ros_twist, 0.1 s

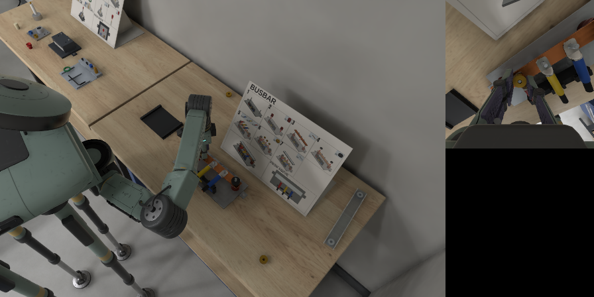R 580 -78 74, 0 0 -100, -41 -91 0, 25. Base. Camera 241 -697 1086, 33 47 -82, 82 -57 0

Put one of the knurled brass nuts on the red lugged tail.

twist: {linear: {x: 0.000, y: 0.000, z: 0.000}, angular: {x: 0.00, y: 0.00, z: 0.00}}
gripper: {position: 0.040}
cmd_vel: {linear: {x: 0.000, y: 0.000}, angular: {z: 0.00}}
